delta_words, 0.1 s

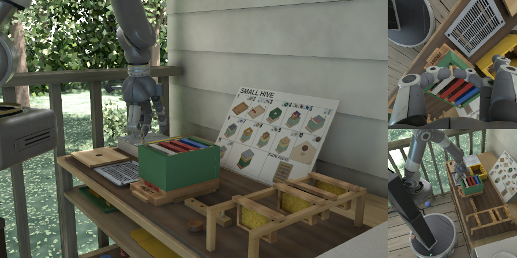R -143 274 1094, 2 100 9, 23 -9 97, 3, tips 0 -16 157, 30 98 175, 0 11 159, -30 95 176. Base. Camera 445, 0 23 97, 100 0 0

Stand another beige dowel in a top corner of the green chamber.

R tipaway 0 close 3t500505497i500500500m500492496r500500500 B500500500
